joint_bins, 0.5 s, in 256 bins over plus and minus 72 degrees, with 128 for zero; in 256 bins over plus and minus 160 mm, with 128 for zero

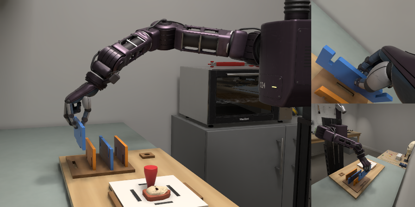R joints 102 32 -117 84 70 -46 59, 630 -117 154, 0 0 -100, 99 11 0, 4, tips 12 29 104, 20 46 106, 5 46 105, -8 35 50, -18 33 45. Torso joints 634. Base. Camera 637 905 356, -21 -97 -14, -98 22 0

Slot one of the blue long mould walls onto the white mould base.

132 111 132 144 119 111 160 0 128 128 128 128 128 128 128 128 128 128 128 128 128 128 128 129 128 128 128
